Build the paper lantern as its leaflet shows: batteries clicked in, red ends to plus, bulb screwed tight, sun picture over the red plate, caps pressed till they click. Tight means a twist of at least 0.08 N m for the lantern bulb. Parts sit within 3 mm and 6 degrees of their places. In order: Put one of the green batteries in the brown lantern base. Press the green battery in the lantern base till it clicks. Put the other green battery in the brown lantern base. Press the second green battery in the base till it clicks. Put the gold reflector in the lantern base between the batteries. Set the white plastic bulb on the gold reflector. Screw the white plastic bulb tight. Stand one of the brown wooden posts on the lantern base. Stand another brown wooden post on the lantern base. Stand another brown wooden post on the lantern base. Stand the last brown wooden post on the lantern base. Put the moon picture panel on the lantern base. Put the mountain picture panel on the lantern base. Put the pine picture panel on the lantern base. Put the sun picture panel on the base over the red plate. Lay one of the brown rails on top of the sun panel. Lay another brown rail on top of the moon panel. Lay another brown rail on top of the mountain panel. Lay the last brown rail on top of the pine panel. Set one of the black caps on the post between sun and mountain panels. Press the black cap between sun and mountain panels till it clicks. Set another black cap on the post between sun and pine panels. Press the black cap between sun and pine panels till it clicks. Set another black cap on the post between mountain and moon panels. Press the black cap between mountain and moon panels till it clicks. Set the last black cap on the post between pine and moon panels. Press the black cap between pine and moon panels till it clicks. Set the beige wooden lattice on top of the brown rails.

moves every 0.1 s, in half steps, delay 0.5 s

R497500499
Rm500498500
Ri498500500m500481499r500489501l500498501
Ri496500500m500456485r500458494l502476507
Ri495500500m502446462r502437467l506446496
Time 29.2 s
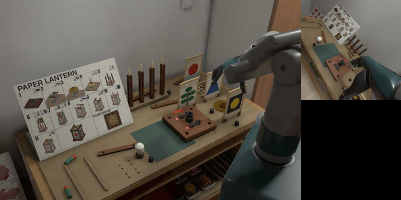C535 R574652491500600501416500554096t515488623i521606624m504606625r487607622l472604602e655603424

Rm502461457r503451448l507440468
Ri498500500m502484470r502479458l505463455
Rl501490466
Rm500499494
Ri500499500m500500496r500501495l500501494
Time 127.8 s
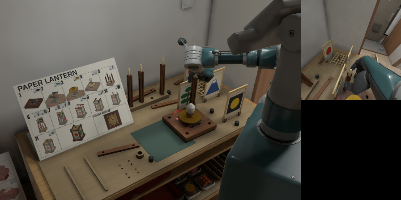C535 R549667530477590538586500551021t515522624i516572625m506543573r490540564l478540558e614613470

R417472528496434495500
R398488536497432492500
R391494539498432494500
R388498538498432494500e434514524
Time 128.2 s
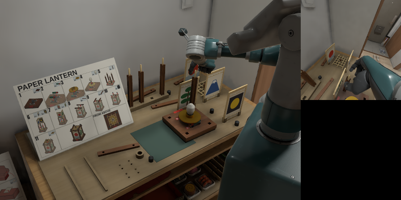C535 R548655530475590535582501558022t515521624i516572625m506544574r490540566l479540559e617610469

R389496535500432494500e422508524
R389496535503432495500
R395506533503432495500
R405516530504432494500
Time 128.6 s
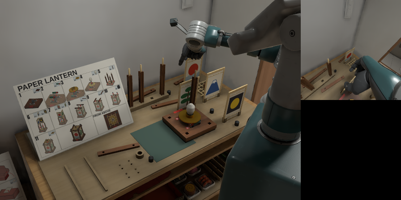C535 R532647535466593518547500588022t515521624i516572625m506544574r490540566l478539560e613611471

R429534522505438496500
R461558509505448496500
R485566499503462497500
R492556494502482499500
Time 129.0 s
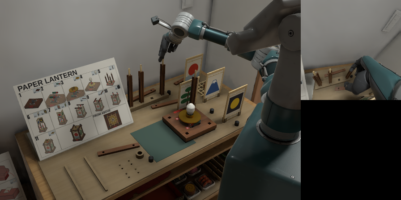C535 R509647544467595499498501600022t515521624i516572625m506544574r490540566l478539560e596614476

R493534492503494501500
R497514492
R501502496500500500500
hold
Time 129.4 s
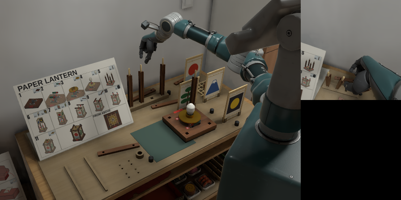C535 R493655549476596487454500589022t515521624i516572625m506544574r490540566l478539560e579617478

R501498496
R500506494
R497518491
R494526489500502500500
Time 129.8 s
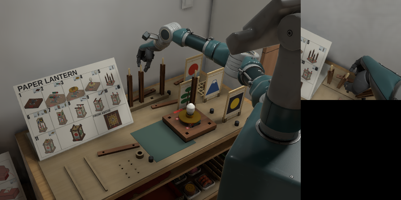C535 R492663548477596486446499584022t515521624i516572625m506544574r490540566l478539560e577621477

R494526489
R496516493
hold
hold
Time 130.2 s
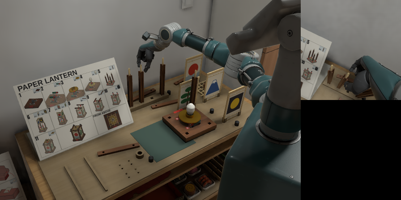C535 R492664548477596486446500584022t515521624i516572625m506544574r490540566l478539560e577621477

hold
Rt500505500i499495500
hold
Rt500505500i500495500
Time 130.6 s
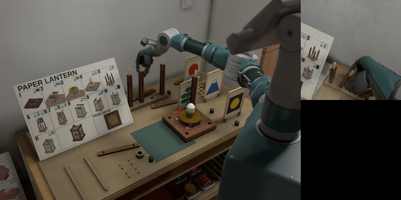C535 R491669547477596486447500585022t515521624i516572625m506544574r490540566l478539560e576623477

Rt500504500i500494500
Rt500504500i500494500
Rt500504500i501494500
Rt500504500i501494500
Rt500504500i501494500
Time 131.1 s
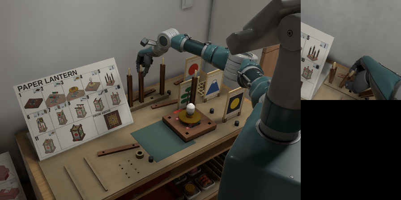C535 R491669547477596486447500585015t515526624i515568626m507544574r490540566l478539560e576623477

Rt500502499i500497499
Rt500506498i500494498m500500499r500500499l501500499
Rt501511497i502490496m500500497r500500497l501500497
Rt501512497i502489496
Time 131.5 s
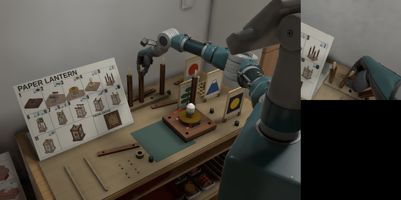C535 R491669547477596486447500585007t515530624i516561626m506544574r490540566l478539560e576623477

R501486496t501512496i502489496m500500497r500500497l501500497
R501464496m500500497r500500497l501501497
R504436494t501512497m500500497r500500497
R508416491m500500497r500500497l500500498e506466504
R526422472m500500497r500501497l500500498
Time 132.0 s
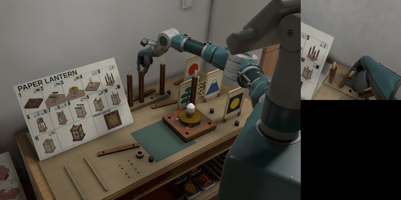C535 R491669547477596486447500585005t515531624i516559626m507544573r490540565l479539559e576623477

R555446444
R578474423498500501500m500500497r500501498l500501498
R583492415
R579502416499500503500
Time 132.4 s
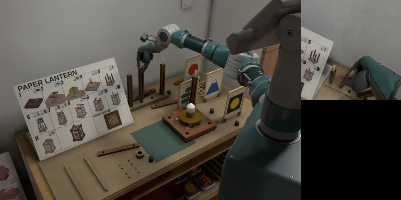C535 R491662547477596486447500584005t515532624i516559625m507544569r490540561l479540555e577621477

R578508417m500501498r500501499l500501499
R569516424496500501500
R557524437
R538530458r499501499
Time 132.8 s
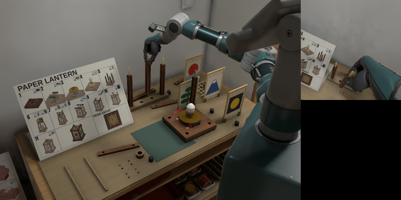C535 R501650537477596486447499585005t515532624i516559625m507544565r490541558l479540553e594616476

R520534478
R506528492
hold
hold
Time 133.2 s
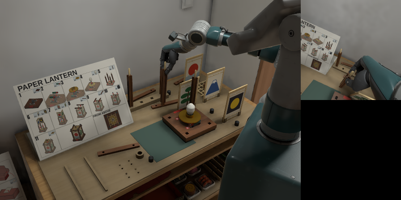C535 R517652520475596486447499585005t515532624i516559625m507545563r490541557l478541551e617610469

hold
R505502496497504499500
R506506498497506499500
R504506499497506499500
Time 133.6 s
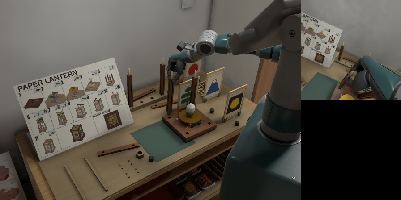C535 R522659514475596485447500585005t515532624i516559625m507545563r490542556l478541551e623608466

hold
hold
hold
R501500496
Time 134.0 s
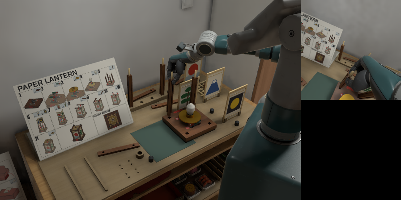C535 R522659514475596484448501585005t515532624i516559625m507545563r490542556l478541551e623608466

R499504496502498499500
R499506498
R499508498
R501508496
R501508496t502512496r500501499
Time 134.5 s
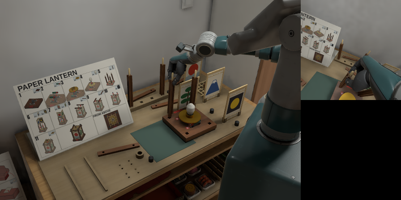C535 R523660515475596484450502587005t515532624i516559625m507545563r490542556l478541551e622608466

R501508496
R501508497
R501508497
R499510496
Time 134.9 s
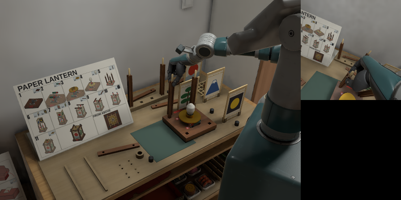C535 R523662515476596484450502586005t515532624i516559625m507545563r490542556l478541551e622608466

R499510496
R501508496
R501504497
R501502497
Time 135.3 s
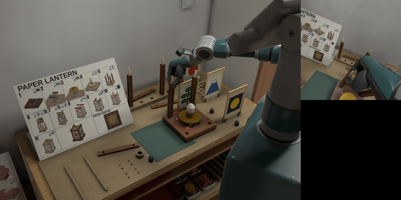C535 R523664515476596484450502586005t515532624i516559625m507545563r490543556l478541551e622608466

hold
hold
Rt501506499i501494499
Rt499500500i500500501
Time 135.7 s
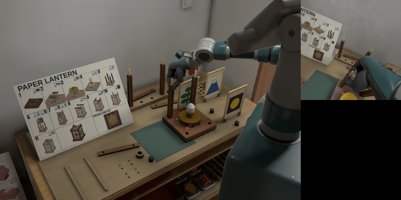C535 R523666514476596484449501586005t515532624i516559625m507545563r490543556l478541551e622608466

Rt500499500i500501500
Rt500499500i500501499
Rt500498500i500502499
Rt500497500i499503500
Rt500491500i499510500m500499504r500499504l500500502
Ri499510500l500499503
Rt500495500m500499508r500498507l501498506
Rm500499507
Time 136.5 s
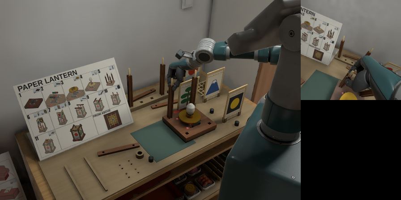C535 R523667515476596484450502586008t515530624i516561626m507545563r490543556l478541551e622608466

Rm499500506r500501503l500500503
Rr500500502l500500502
R501486496m500500502r500500502
R501462496m500500501
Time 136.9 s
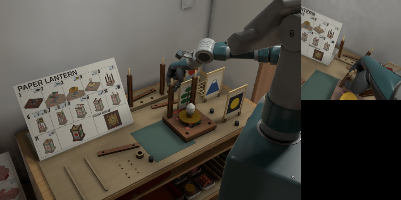C535 R523667515476596484450502586021t515522624i515571625m507544566r490542559l478541553e622608466

R499438496r500499501l501500501
R499420496r500499501
R478424510
R441444532502498499500
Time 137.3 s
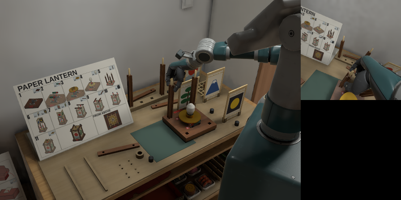C535 R523667515476596484450502586022t515521624i515573625m506544573r490541564l478540558e622608466

R410470552e403534545
R400488559502496499500e388526542
R400494559
R401498557504498501500
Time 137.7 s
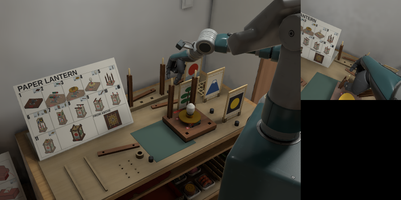C535 R523655514476596484450501586022t515521624i515573625m506543574r490540566l479539559e623607466

R405506555504498501500
R407520555504498501500
R427540541
R464562518
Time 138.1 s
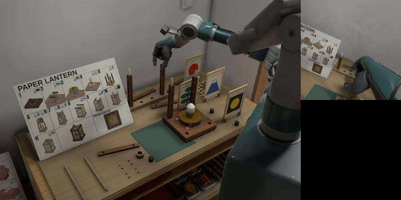C535 R506647525476596484448501585022t515521624i515573625m506543574r490540566l479539559e604613474

R491566503
R498552494
R497530492
R498512494
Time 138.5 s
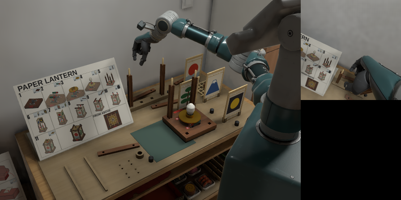C535 R483650539477596484446501584022t515521624i515573625m506543574r490540566l479539559e572618477

hold
hold
hold
hold
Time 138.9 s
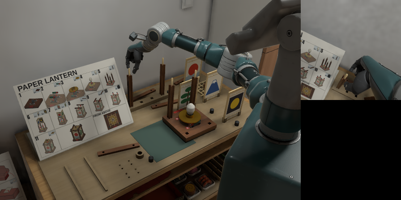C535 R480662540477596485446500584022t515521624i515573625m506543574r490540566l479539559e571621477

R497510492
R494524489499500498500
R494526489
R495520491
hold
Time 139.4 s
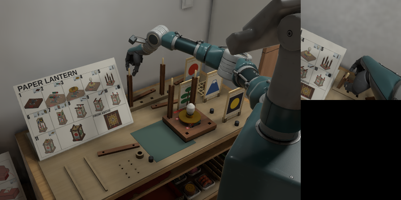C535 R480663540477596486446500584022t515521624i515573625m506543574r490540566l479539559e571622477

R501500496
hold
hold
hold
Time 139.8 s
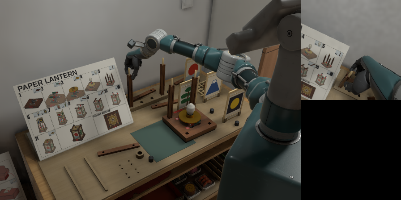C535 R478668539478596485446500584022t515521624i515573625m506543574r490540566l479539559e570624476

hold
Rt500505500i500495500
hold
Rt500505500i500495500
Rt500504500i500494500
Rt500504500i500494500
Rt499504500i500494500
Rt499504500i500494500
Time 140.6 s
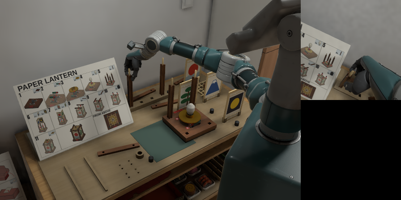C535 R478669539478596485446500584020t515522624i515572626m506543574r490540566l479539559e570624476

Rt500504500i501494500
Rt500501500i500498500
Rt501505498i501495498
Rt501509497i501491496m500500497r500500497l500500498
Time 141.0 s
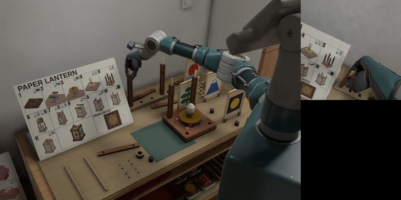C535 R478669539478596485446500584010t515529624i515564626m506543574r490540566l479539559e570624476

Rt501512497i502488496
R501484496t501512497m500500497r500500497l501500497
R501460496m500500497r500500497
R503432497m500500497l501501498e497468505
